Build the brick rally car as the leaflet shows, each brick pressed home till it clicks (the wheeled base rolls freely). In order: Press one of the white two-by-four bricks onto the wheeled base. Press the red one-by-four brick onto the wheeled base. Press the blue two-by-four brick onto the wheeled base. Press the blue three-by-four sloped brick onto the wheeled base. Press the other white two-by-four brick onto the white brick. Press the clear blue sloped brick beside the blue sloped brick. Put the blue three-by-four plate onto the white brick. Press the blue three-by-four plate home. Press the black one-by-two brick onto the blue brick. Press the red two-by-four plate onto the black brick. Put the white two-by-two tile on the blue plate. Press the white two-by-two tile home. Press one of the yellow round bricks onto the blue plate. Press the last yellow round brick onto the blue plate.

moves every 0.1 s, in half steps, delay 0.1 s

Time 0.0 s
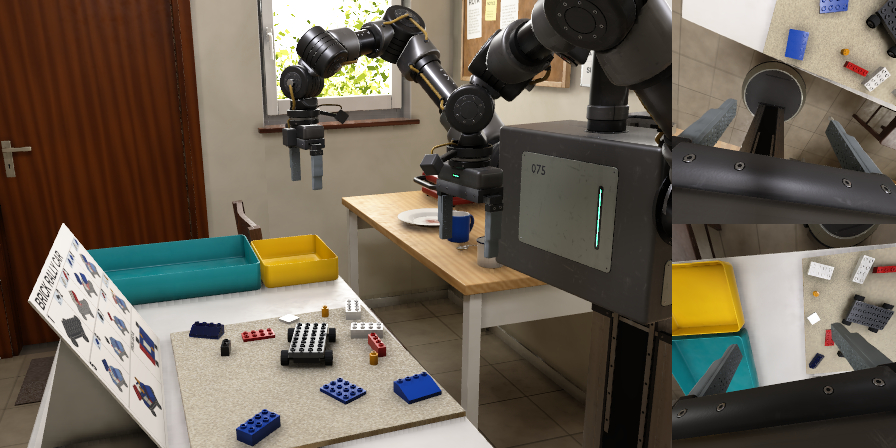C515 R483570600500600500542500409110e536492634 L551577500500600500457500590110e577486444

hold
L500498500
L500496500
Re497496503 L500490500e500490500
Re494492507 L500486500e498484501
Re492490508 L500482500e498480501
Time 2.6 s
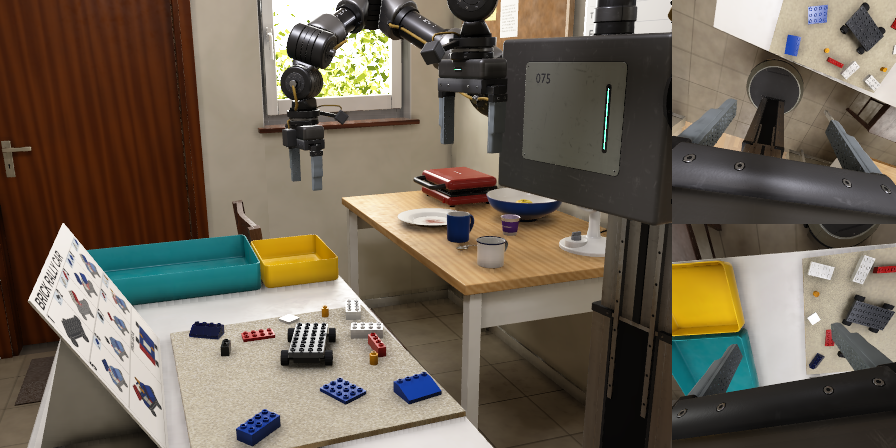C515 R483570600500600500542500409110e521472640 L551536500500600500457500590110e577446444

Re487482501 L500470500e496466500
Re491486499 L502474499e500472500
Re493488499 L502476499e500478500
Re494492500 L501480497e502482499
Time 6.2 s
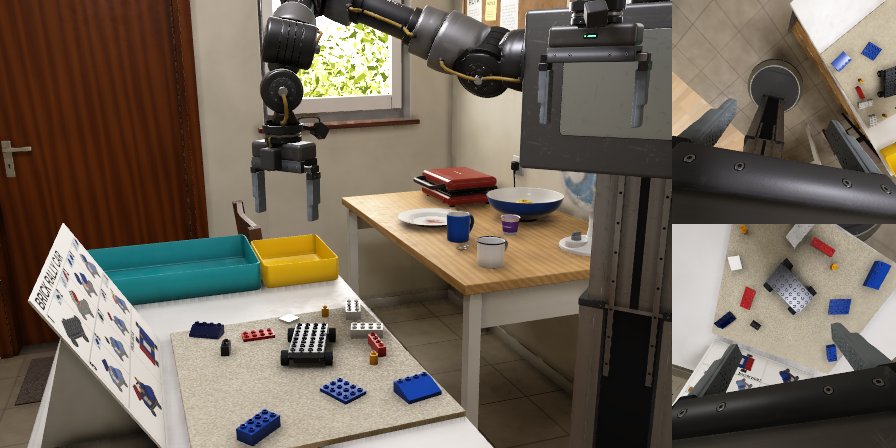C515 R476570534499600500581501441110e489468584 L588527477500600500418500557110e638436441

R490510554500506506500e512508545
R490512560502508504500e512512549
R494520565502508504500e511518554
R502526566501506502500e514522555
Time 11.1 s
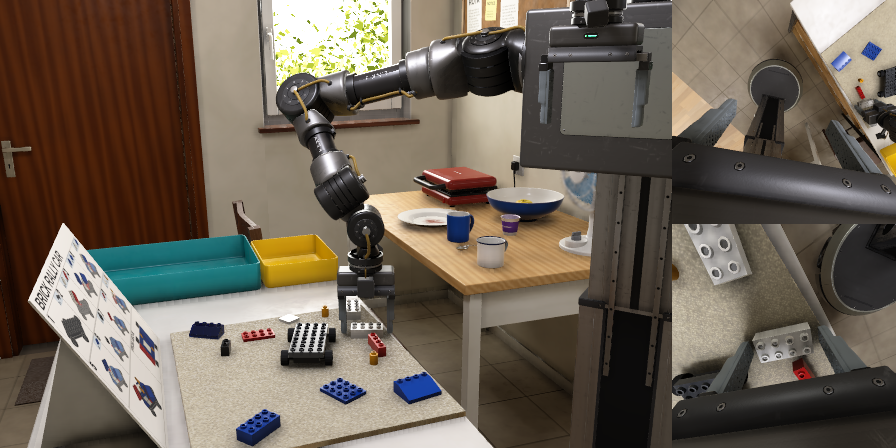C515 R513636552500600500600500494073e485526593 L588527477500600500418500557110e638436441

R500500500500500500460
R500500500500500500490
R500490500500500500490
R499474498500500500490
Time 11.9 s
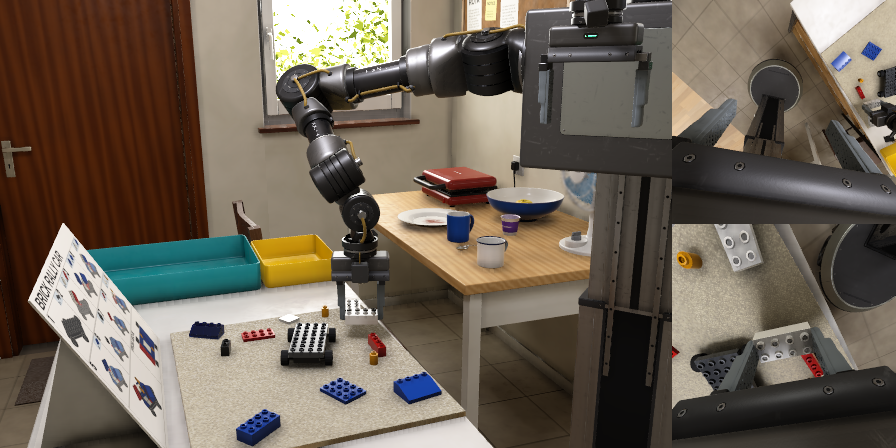C515 R509626549500600499600500495062e485522595 L588527477500600500418500557110e638436441

R412468433
R405492427e481496445
R413512432e483504442
R432522446e487508447
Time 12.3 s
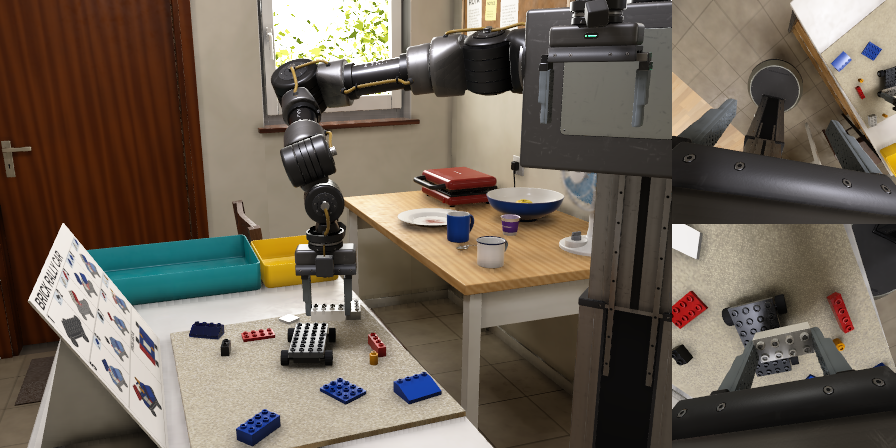C515 R492620536501600500600499494062e482518589 L588527477500600500418500557110e638436441

R457526468
R481520486
R497512497
hold
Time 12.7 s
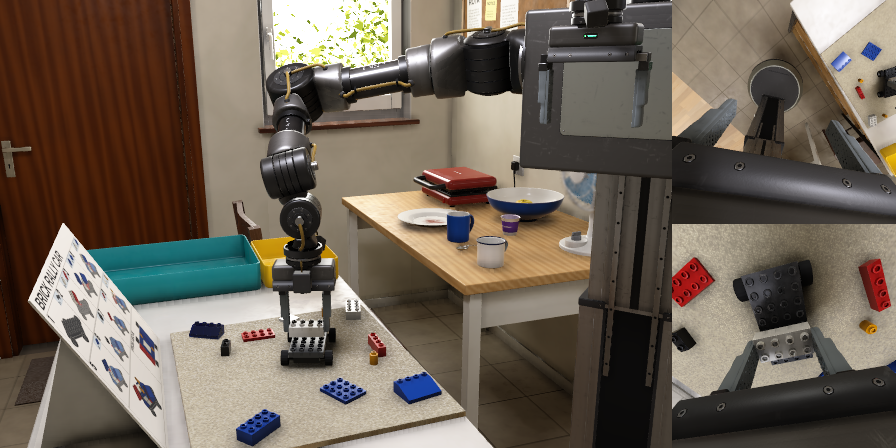C515 R484625530501600500600499494062e480520581 L588527477500600500418500557110e638436441

R500500500
R500500500
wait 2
R500504500
R502508499
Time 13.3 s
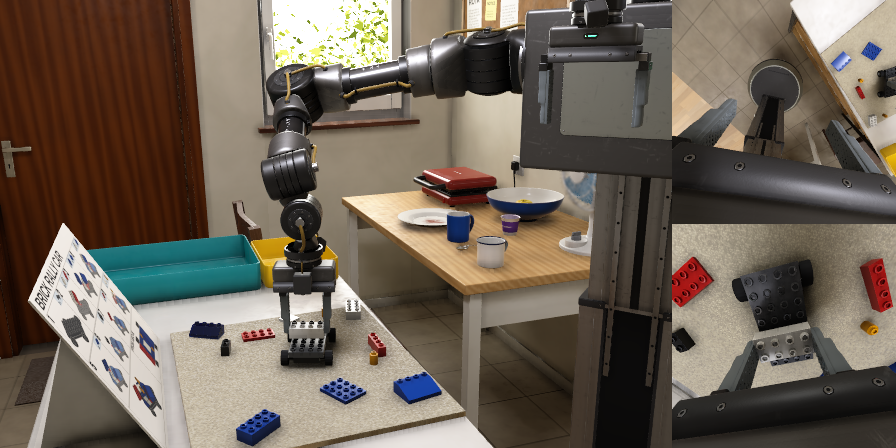C515 R484625530500600500600500494062e480521580 L588527477500600500418500557110e638436441

R502510499
R502510499
hold
hold
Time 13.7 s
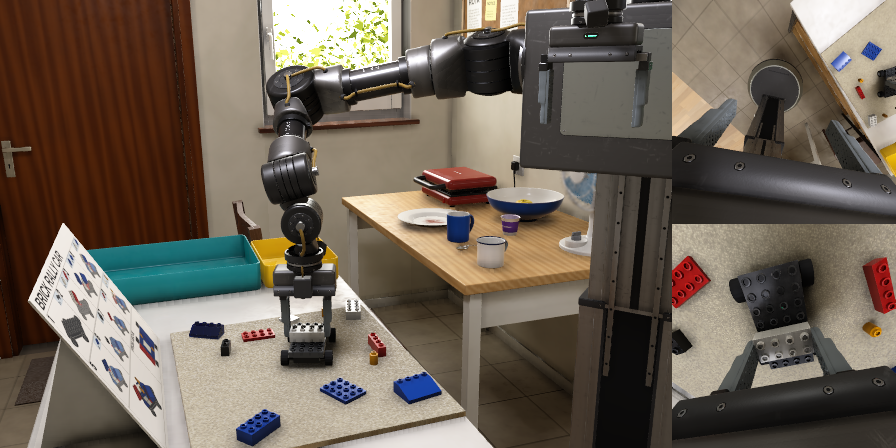C515 R484627530500600500600500494062e480522580 L588527477500600500418500557110e638436441

R504502500
R504504500
R502508499
R500516500500498500500
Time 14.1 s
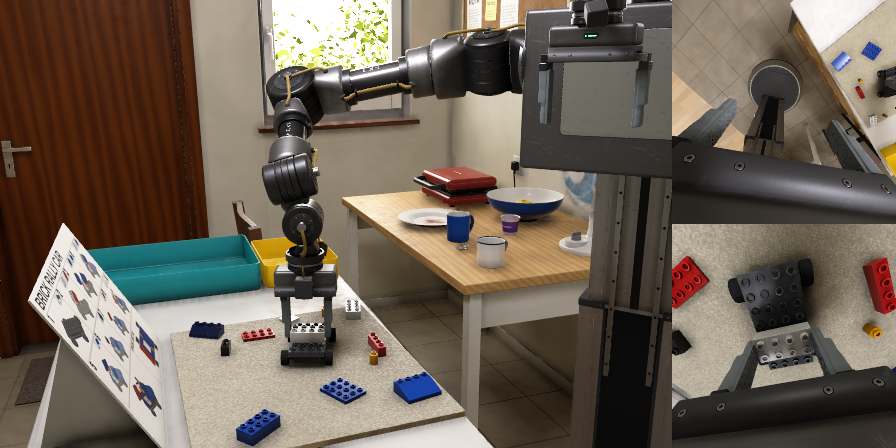C515 R484627530500600500600500494062e480522580 L588527477500600500418500557110e638436441

R500522500
R501526502
R499528503
hold
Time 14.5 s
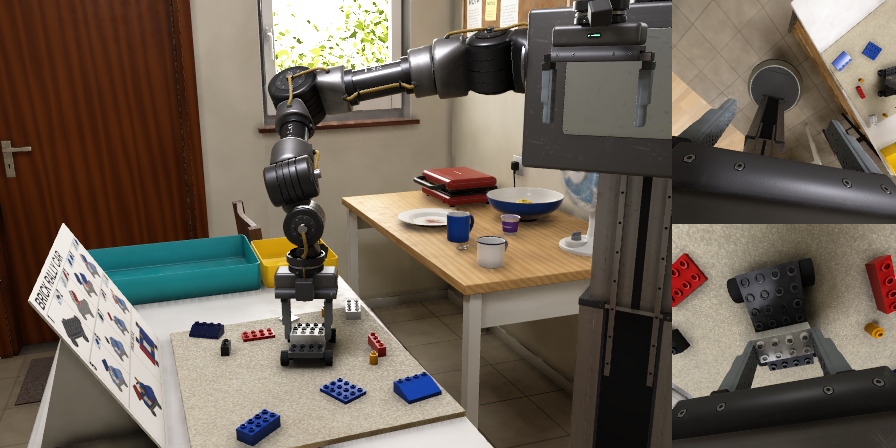C515 R484628530499600499600501495062e480522579 L589527477500600500418500557110e638436441

hold
R500522504
hold
hold
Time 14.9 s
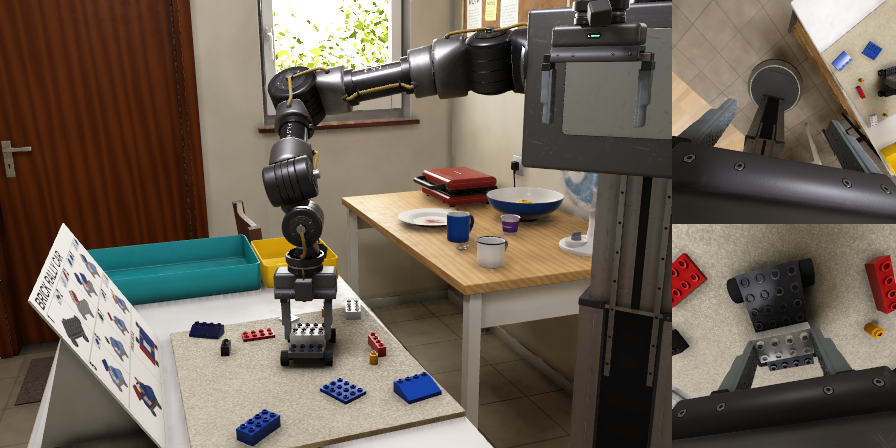C515 R484628530500600499600500495062e480523579 L589527477500600500418500557110e638436441

hold
R500512504
R500502504500500500513
R501500502
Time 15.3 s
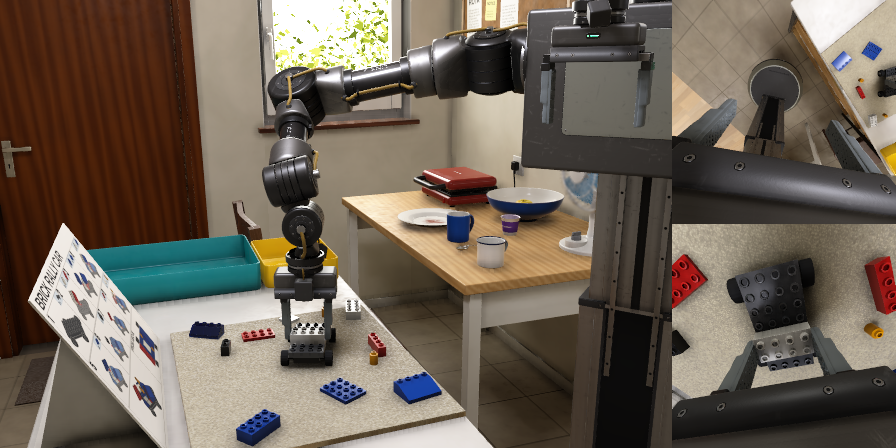C515 R484628530500600499600500495062e481522579 L588527477500600500418500557110e638436441

hold
hold
R502494499
R500476500
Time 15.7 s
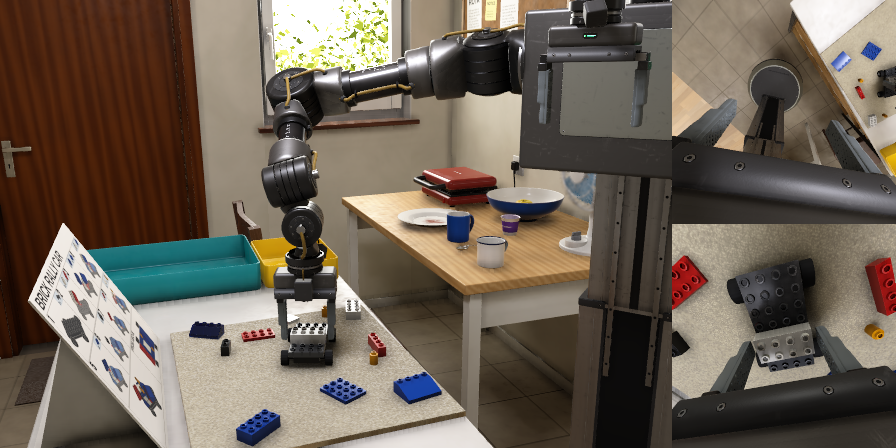C515 R484628530500600499600500495075e481522580 L588527477500600500418500557110e638436441

R503458501502494499500
R517446504502470499500
R537448506500442500505
R551464507500422500500
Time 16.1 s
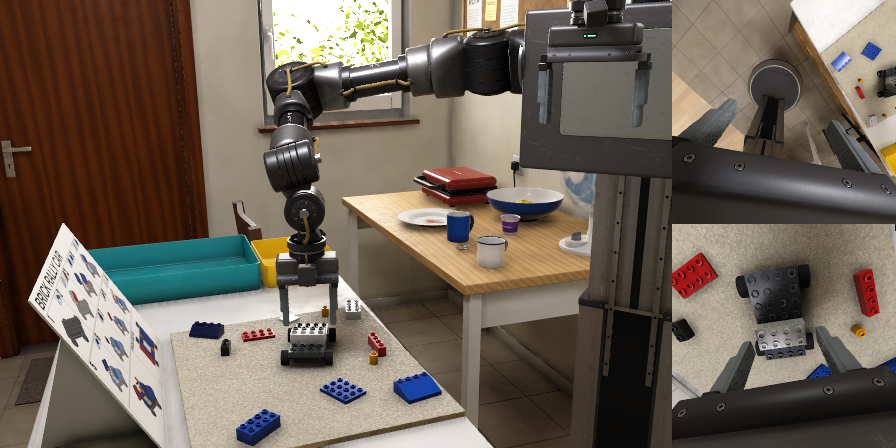C515 R486620531500600500600500507075e480519582 L587527477500600500418500557110e638436441

R553482508500414500500
R553498508500412500500e499496492
R553508508500412500500e499504492
R553514508500412500500e499508483
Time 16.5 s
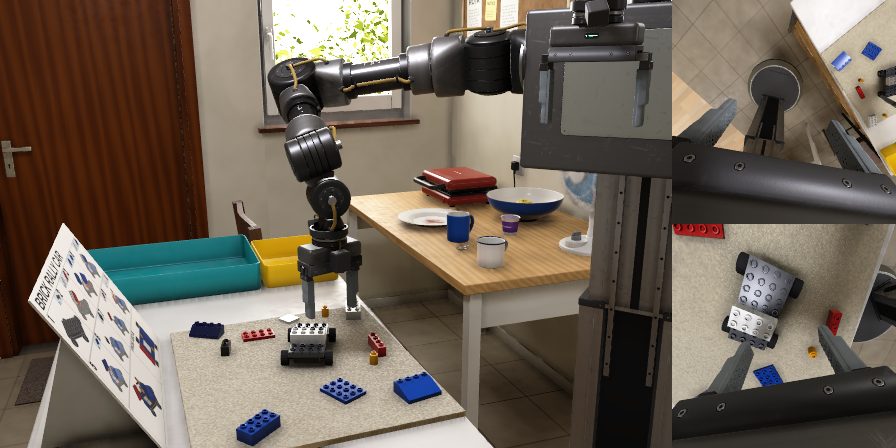C515 R497617532500600500579500561080e481518583 L588527477500600500418500557110e638436441

R554518510502414499500
R554522510500414500500
R556528509500412500500
R553534508500414500500
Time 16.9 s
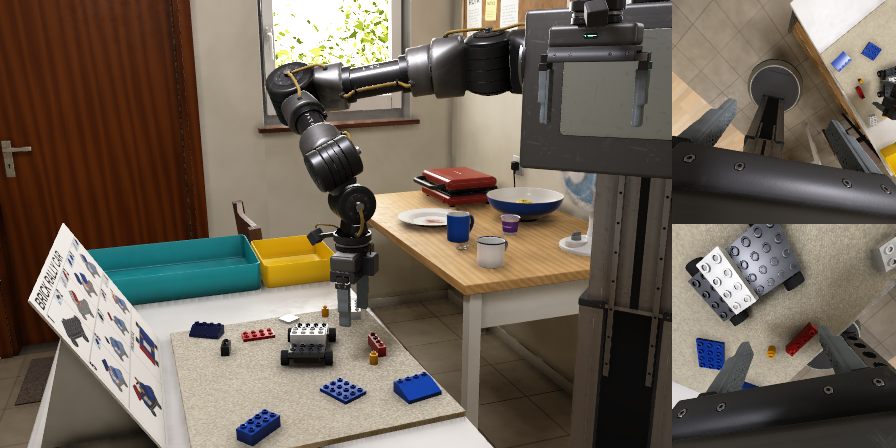C515 R507621534500600500531500595080e480520580 L588527477500600500418500557110e638436441

R551540507500418500500
R540538507500436500500
R528532506500456500500
R516520502500476500500
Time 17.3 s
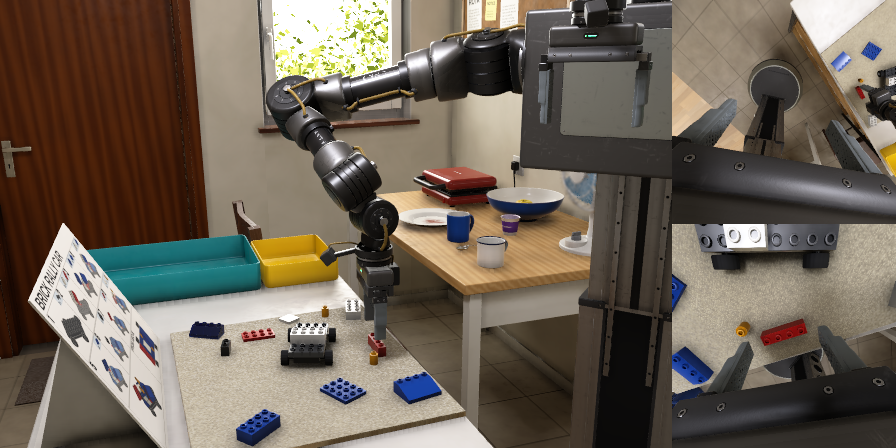C515 R516628536500600500481500598080e481526576 L588527477500600500418500557110e638436441

hold
hold
hold
R500512500
R499524498
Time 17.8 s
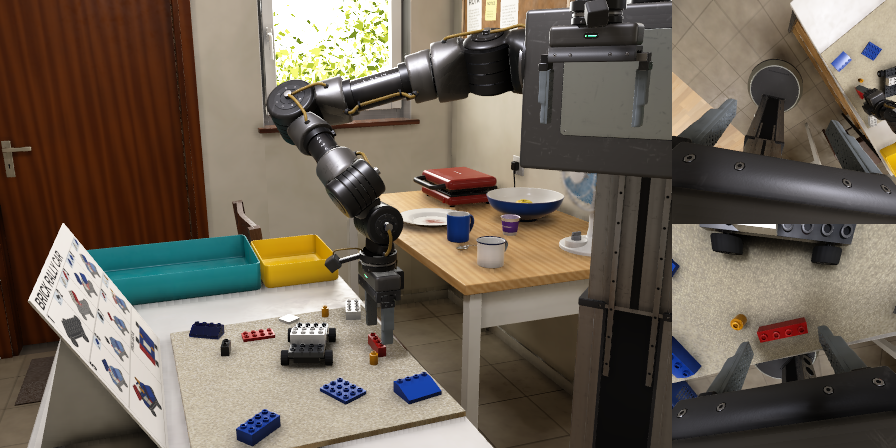C515 R518630536500600500474500596080e481529575 L588527477500600500418500557110e638436441

R500530500
R500526500
R500518500
R500510500500500500460
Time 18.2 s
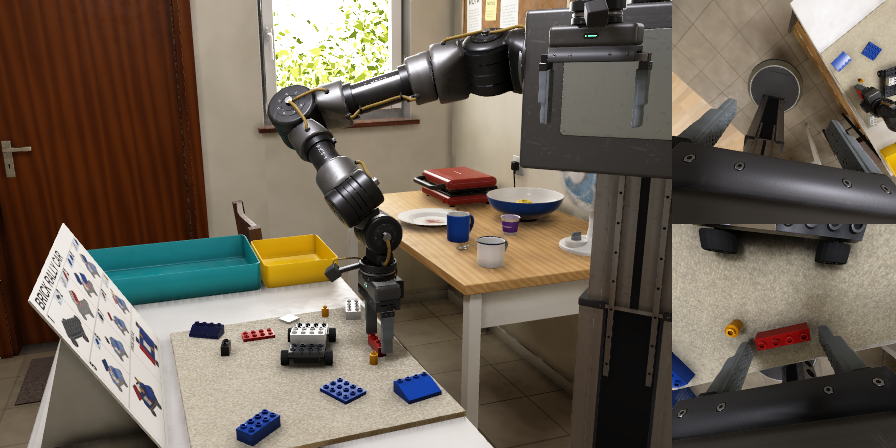C515 R518635536500600500474500597080e482531574 L588527477500600500418500557110e638436441

R502504499500500500460
R502500499500500500460
R502500499500500500460
R500496500500500500490
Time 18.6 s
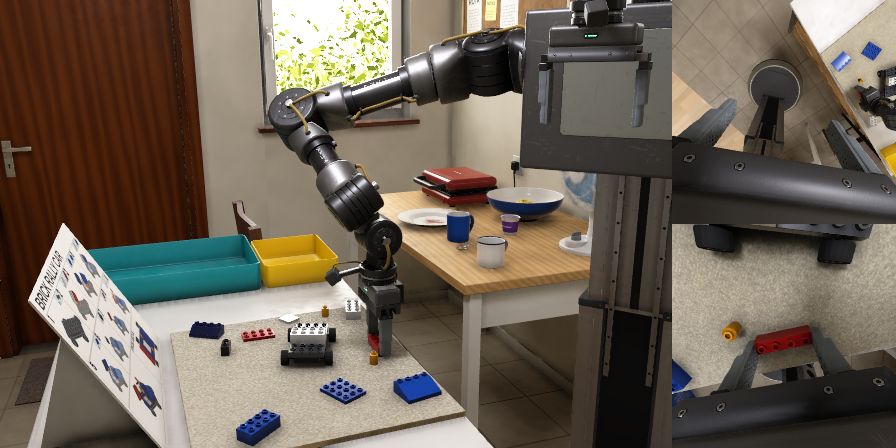C515 R518636536500600500474500597062e482532574 L588527477500600500418500557110e638436441

R498482501500498500490e496484500
R494462500500492500490
R475442502500470500500
R452432505500446500500
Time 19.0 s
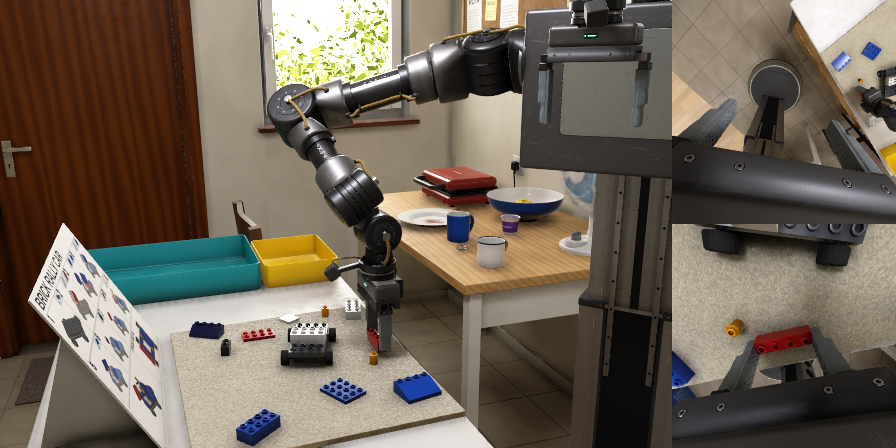C515 R517633536500600500472500596062e481529574 L588527477500600500418500557110e638436441

R433434506500430500500
R427444506500422500500
R424458505500420500500
R424468505500418500500
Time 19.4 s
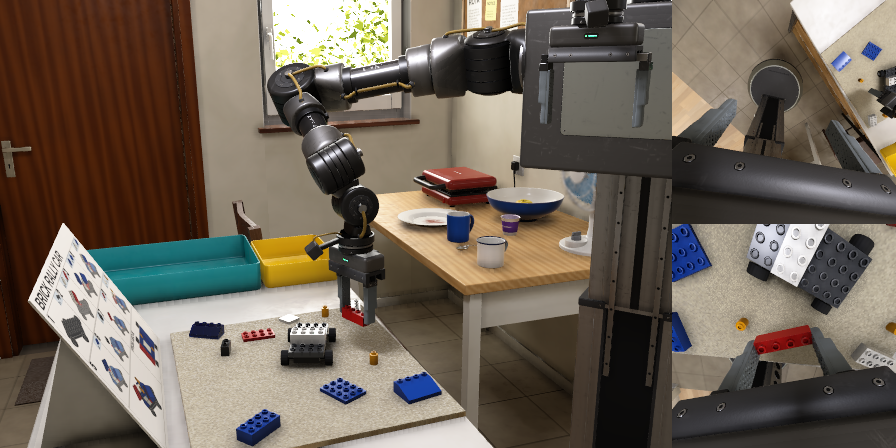C515 R506620537500600500434500575062e481520584 L588527477500600500418500557110e638436441

R425482503501418502500
R428494504501420502500
R439512504501432502500e499492498
R452526505500448500500e498496494
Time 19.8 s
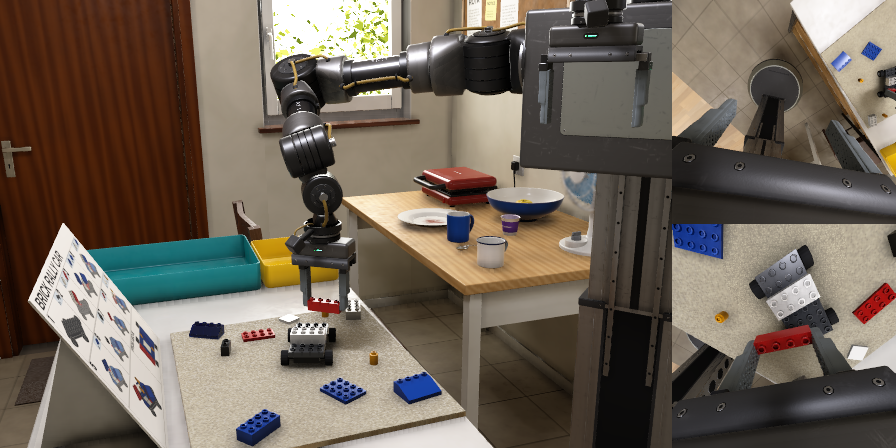C515 R491616537500600500404500529062e482516589 L588527477500600500418500557110e638436441

R472526501500470500500e498506490
R490518502
R500508500
hold
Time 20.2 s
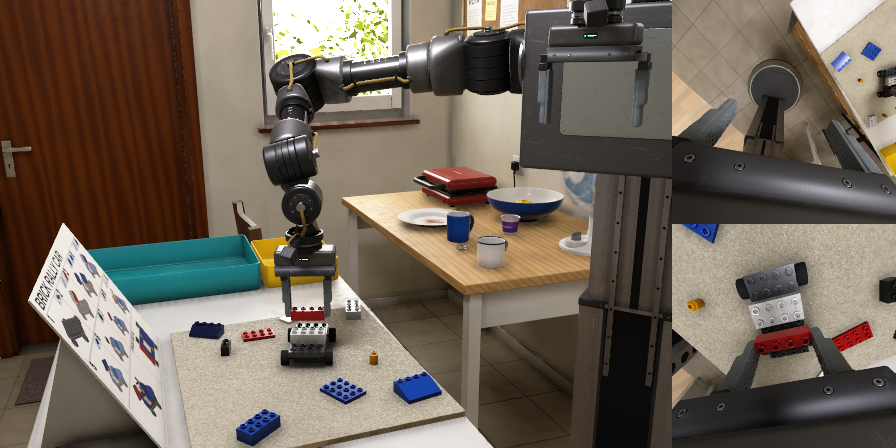C515 R484620538500600500400500505062e482516588 L588527477500600500418500557110e638436441

hold
hold
hold
R502504499
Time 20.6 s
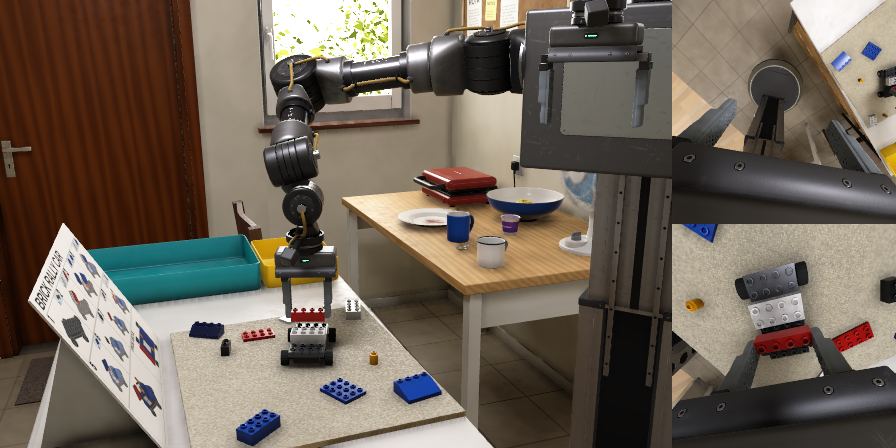C515 R484621538500600500400500506062e482516588 L588527477500600500418500557110e638436441

R501508497
R501516497
R501520497
R501522497
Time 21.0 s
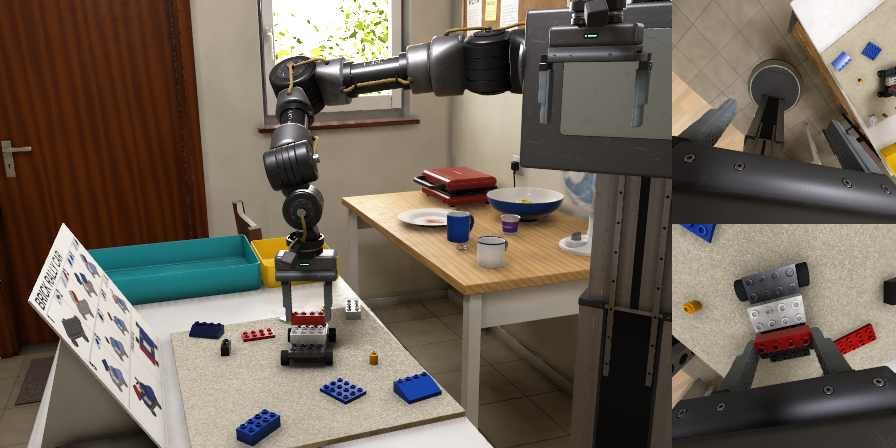C515 R485623538500600500400500506062e481517587 L588527477500600500418500557110e638436441

R498518496
R499514498
R502512499
hold
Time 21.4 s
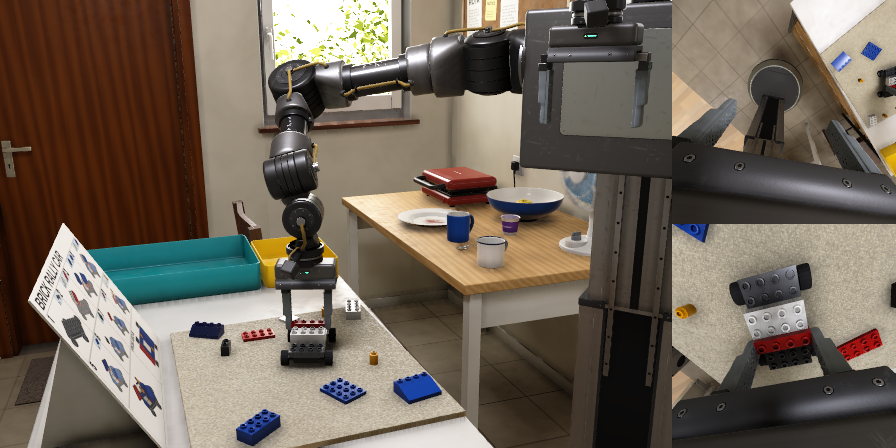C515 R484626537500600500400500506062e481519585 L588527477500600500418500557110e638436441

R504504500
hold
R504502500
R503508501
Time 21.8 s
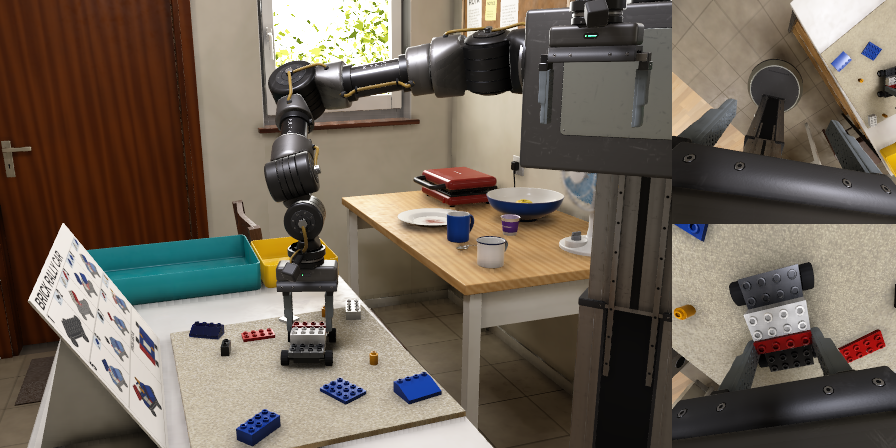C515 R485627537500600500400500506062e481519585 L588527477500600500418500557110e638436441

R500516500
hold
hold
R499510503
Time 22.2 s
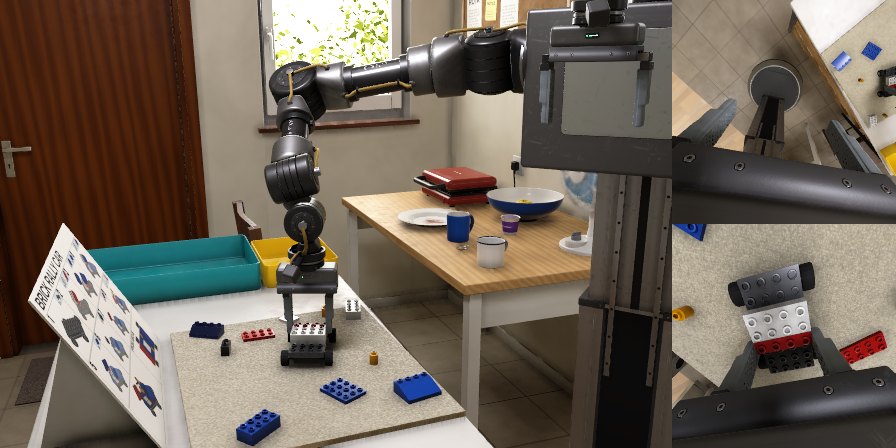C515 R485628537500600500400500506062e481520584 L588527477500600500418500557110e638436441

hold
hold
hold
hold
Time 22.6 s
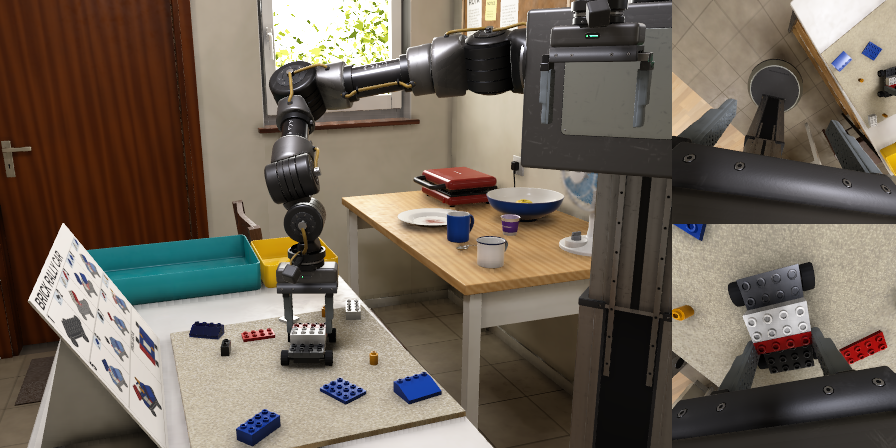C515 R485628537500600500400500506062e481520585 L588527477500600500418500557110e638436441

R500506500
R500502500500498500513
R500500500
hold
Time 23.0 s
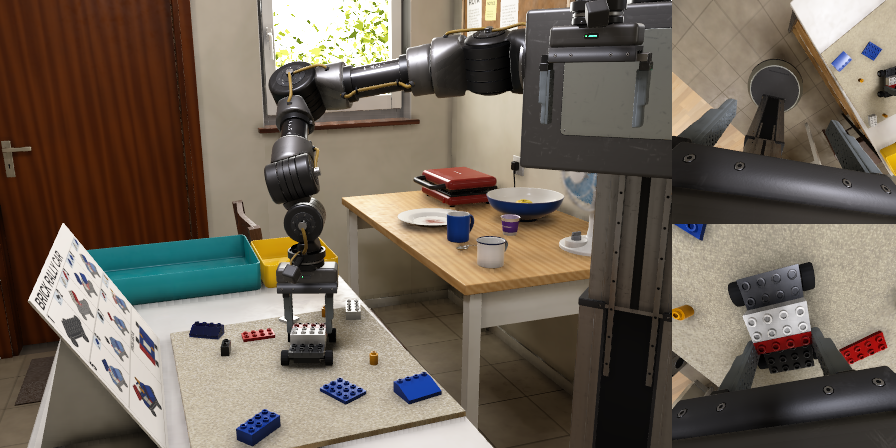C515 R485628537500600500400500505064e481520585 L588527477500600500418500557110e638436441

hold
R500496500
R500478500
R500458494500506500500
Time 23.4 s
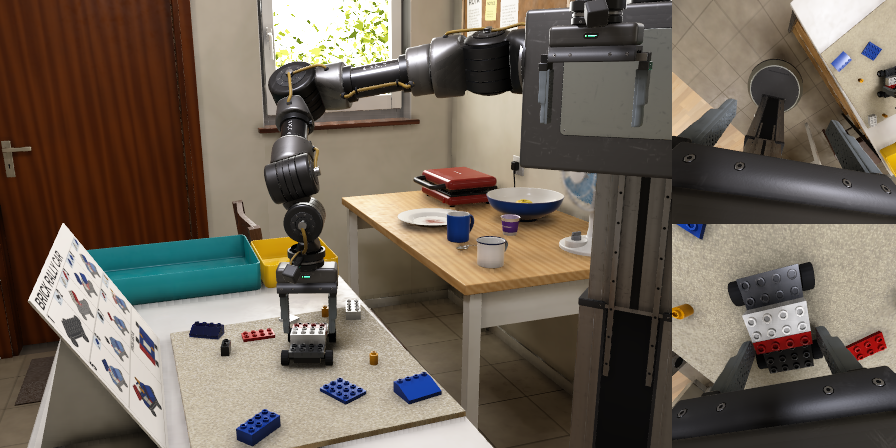C515 R485628537500600500400500505075e481520585 L588527477500600500418500557110e638436441

R493448468500530500500
R485452437500556500505
R479468413502574499500e483494423
R477486401502582499500
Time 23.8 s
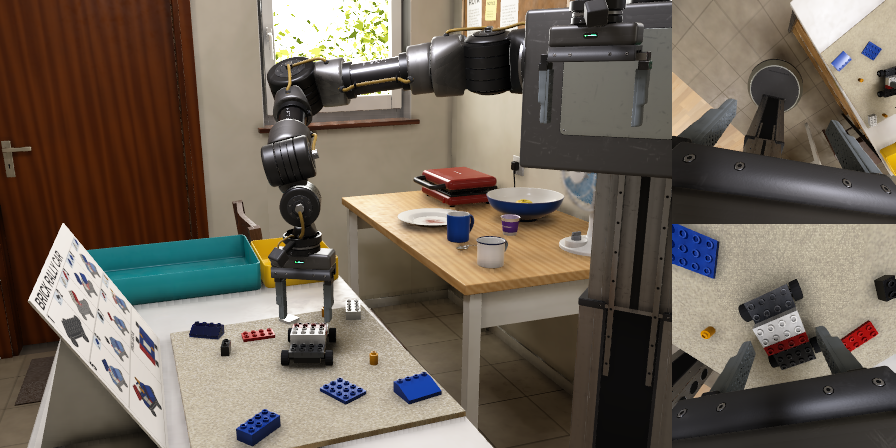C515 R483619529500600499404500530075e480517583 L588527477500600500418500557110e638436441

R476500400500586500500
R477506401500586500500
R475512404500586500500
R476514406500586500500
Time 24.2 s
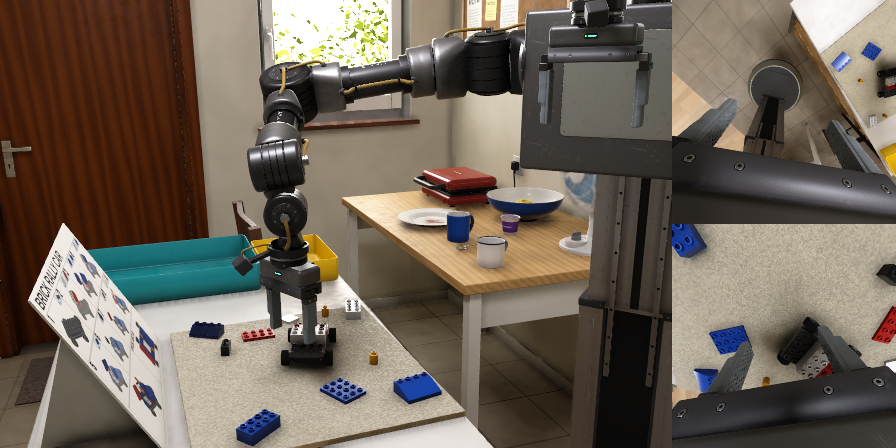C515 R478619510500600500437500577080e478519565 L588527477500600500418500557110e638436441

R477516403501586502500
R476518400501586502500
R477522401500586500500
R477524403498584501500
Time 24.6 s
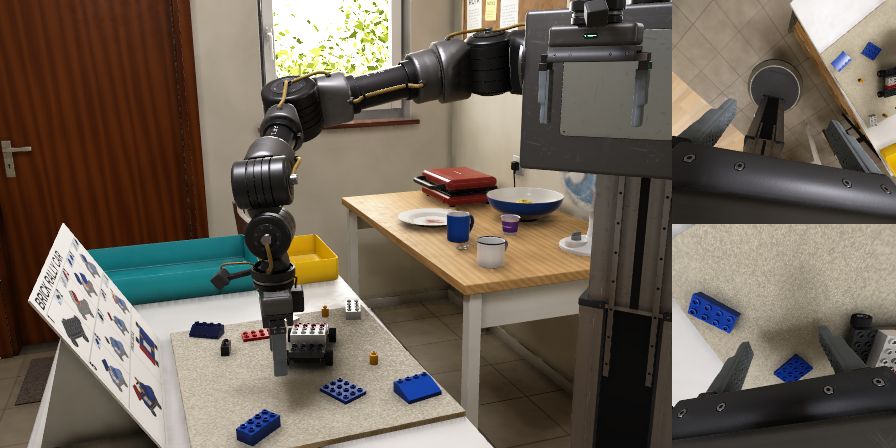C515 R474622490501600501491500600080e481525546 L588527477500600500418500557110e638436441

R477528403499584503500
R478528410501578502500
R484526429501562502500
R487520449499544503500
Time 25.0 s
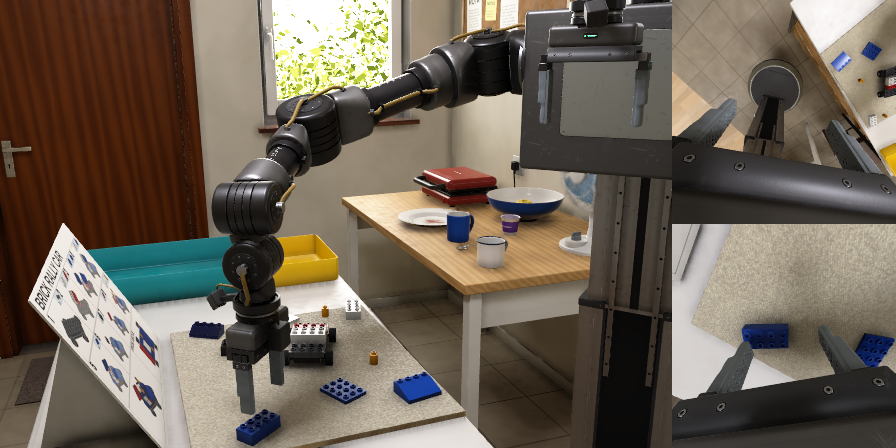C515 R470628472501600500544499590080e489531525 L588527477500600500418500557110e638436441

R492512475499524503500
hold
R498500501
hold
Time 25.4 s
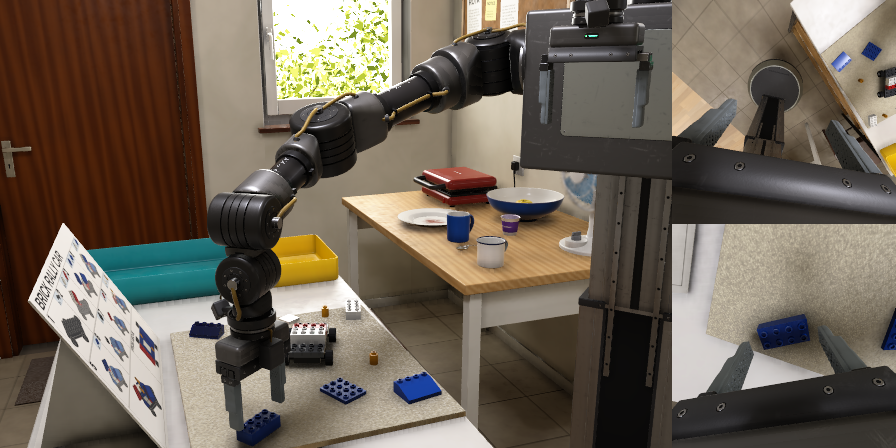C515 R468630467500600500558500582080e495534515 L588527477500600500418500557110e638436441

hold
R500512500
R501524502
R501532502
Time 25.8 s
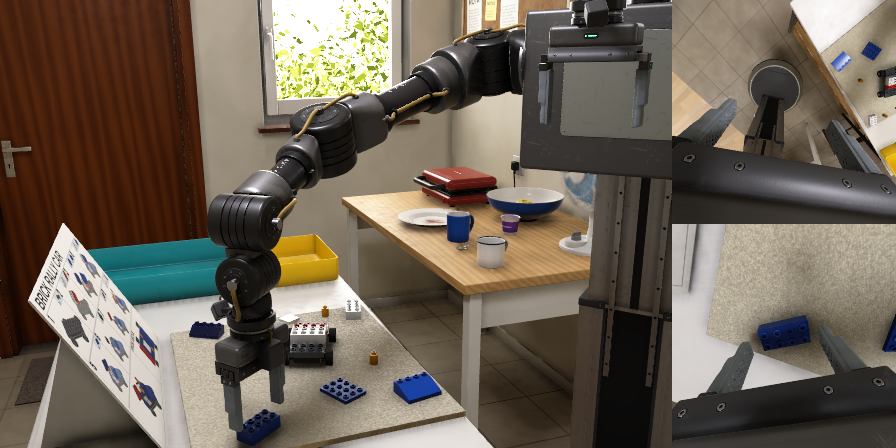C515 R468631467500600500557500582080e495535515 L588527477500600500418500557110e638436441

R500526500
R500518500
R500510500500500500460
R500504500500500500460
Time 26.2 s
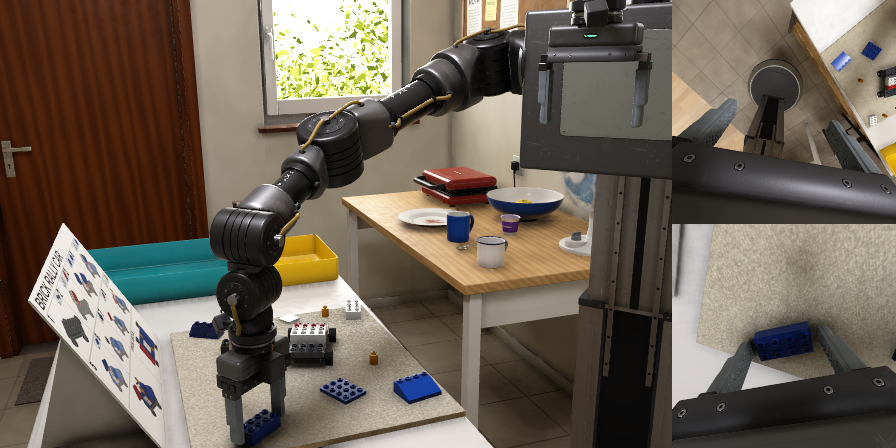C515 R468636467500600500557500582080e498538513 L588527477500600500418500557110e638436441

R500502500500500500460
R500500500500500500460
R501498502500500500490
R503488512500506500490
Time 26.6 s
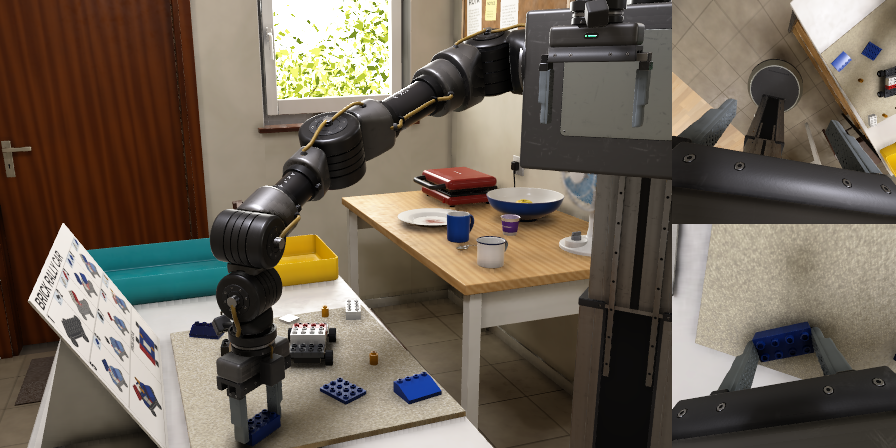C515 R468636467500600500557500582062e499539512 L588527477500600500418500557110e638436441

R506476526500514500490
R516464554500530500500e442478591
R526460584500544500500e437478626
R531458606499556498500
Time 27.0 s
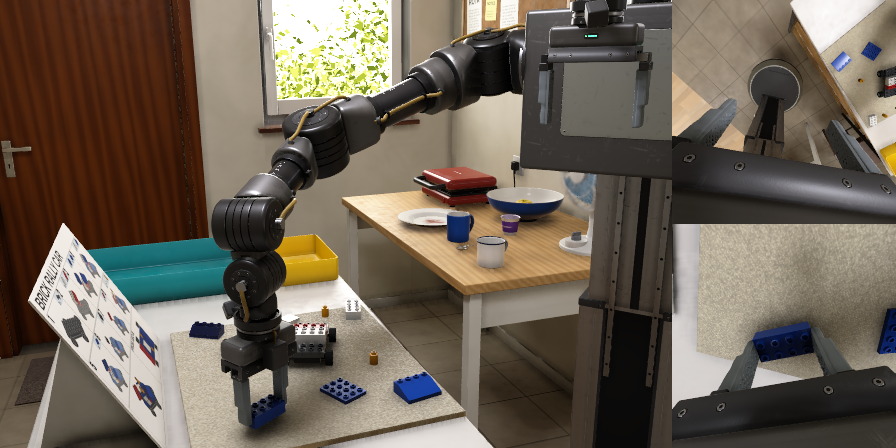C515 R470631474499600500568500573062e492536522 L588527477500600500418500557110e638436441

R534460614499560498500
R535464615499562498500e467474630
R536468619501564497500e477472622
R539472620501564497500e487474620
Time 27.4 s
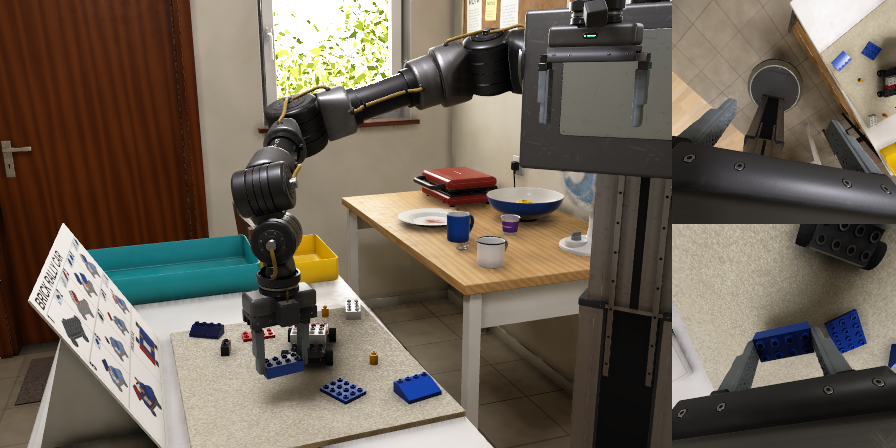C515 R476624497499600499592501540062e482532549 L588527477500600500418500557110e638436441

R537478615501562497500e497482612
R531486600501554497500e502482599
R524494579501544497500
R514502544501524497500
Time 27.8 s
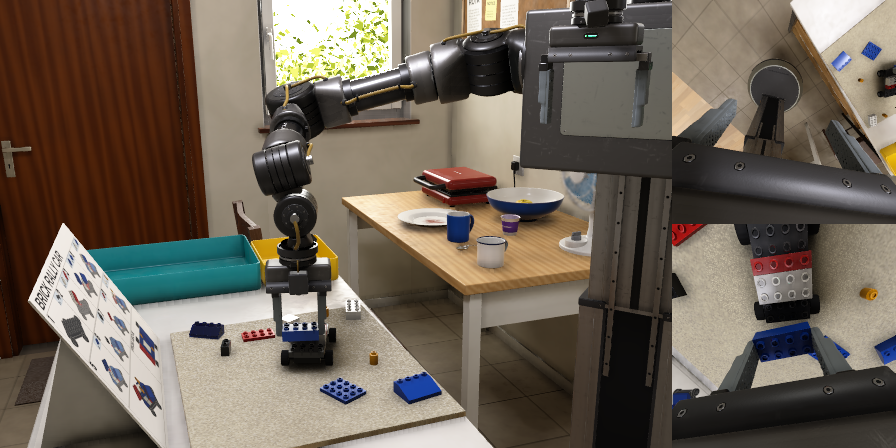C515 R483619518499600500600501502062e480528572 L588527477500600500418500557110e638436441

R507508517
R501508502500502500500
hold
hold
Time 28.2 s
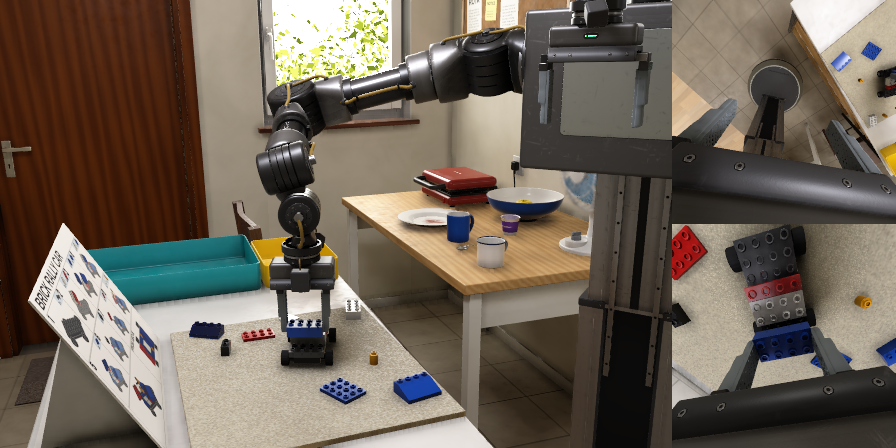C515 R484621521500600500600500494062e481527577 L588527477500600500418500557110e638436441

hold
R501508502
R503518501500498500500
R503526501
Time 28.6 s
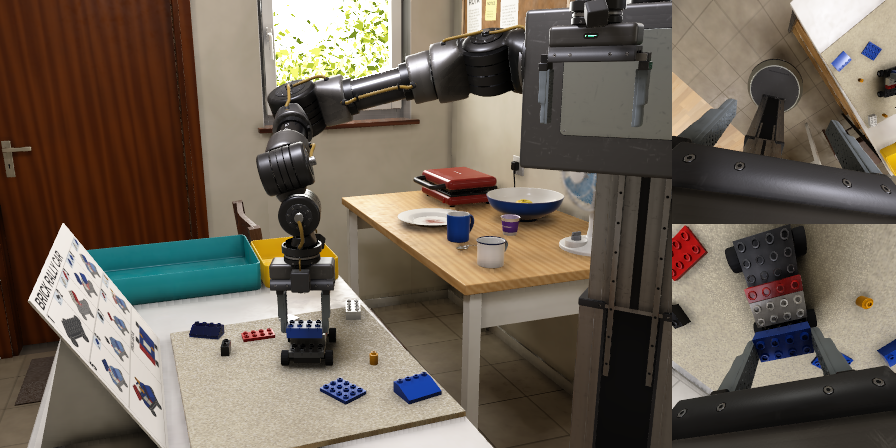C515 R484622522500600500600500494062e481528577 L588527477500600500418500557110e638436441

R502528504
R500522504
R502514504
R503508501
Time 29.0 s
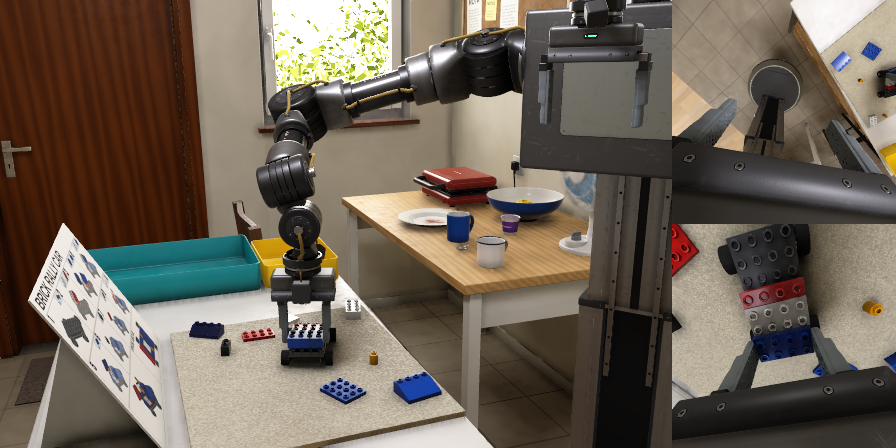C515 R484626522500600500600500495062e482530577 L588527477500600500418500557110e638436441

R504504498
hold
R504502498
R504508498
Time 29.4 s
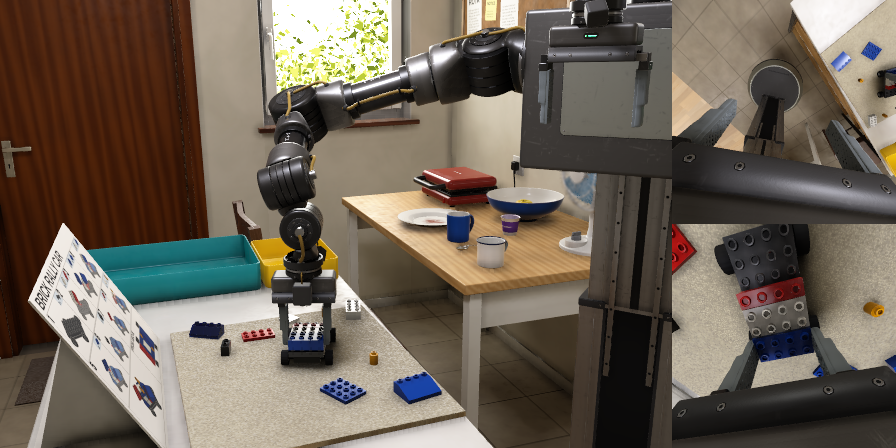C515 R484627522500600500600500495062e482531576 L588527477500600500418500557110e638436441

R502516499
R500522500
R501526502
R501526502
